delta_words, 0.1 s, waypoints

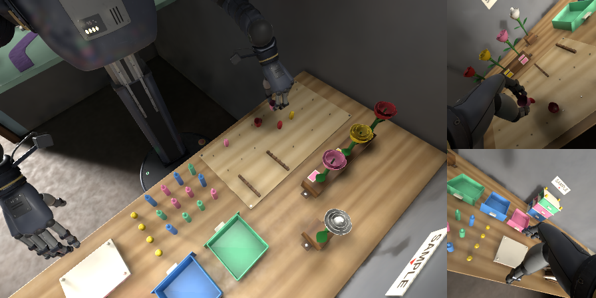R -419 528 139, 0 100 0, 54 0 -84, 96, tips 15 -12 123, 21 106 124, 4 106 125, -13 107 122, -28 104 102. L 108 622 547, 0 100 0, -53 0 85, 22, tips 15 -29 125, 24 -65 126, 6 -66 125, -10 -41 58, -22 -41 53. Base. Camera 742, -8 85 52, 100 10 0

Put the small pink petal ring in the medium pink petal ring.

R right 1 L right 23 up 28 near 43 ccw 2 close 14t502488497i499507498m500505498r500500499l500500499 B500500500
